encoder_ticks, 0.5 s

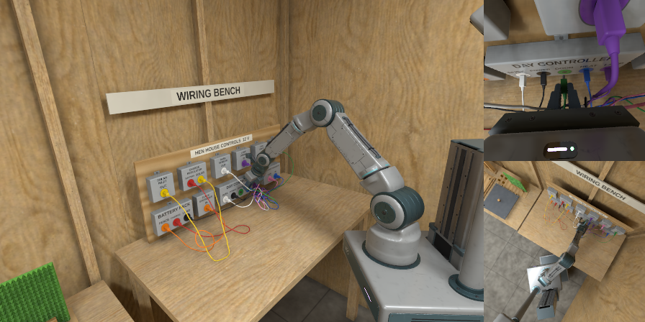R joints 55 42 14 93 -25 11 15, 547 -485 112, 44 -38 -81, -64 -76 0, 12. Torso joints 521. Base. Camera 451 763 658, 9 -95 -31, -100 -8 -5
2678,2529,2204,3102,1765,2177,2218,12,521,0,0,2048

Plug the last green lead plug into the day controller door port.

2673,2541,2194,3104,1763,2162,2219,0,521,0,0,2048
